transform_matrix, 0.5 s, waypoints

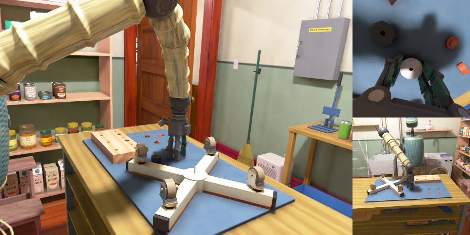R 774 -84 36, 0 0 -100, 87 50 0, 49. Base. Camera 205 -921 449, 54 81 -25, 84 -54 5
matrix: -0.501 0.865 -0.002 0.774 0.865 0.501 0.001 -0.084 0.002 -0.001 -1.000 0.036; gripper: 0.049
base: 0.000 0.000 0.000

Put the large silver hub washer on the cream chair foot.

matrix: -0.501 0.866 0.000 0.770 0.866 0.501 0.002 -0.095 0.002 0.001 -1.000 0.073; gripper: 0.039
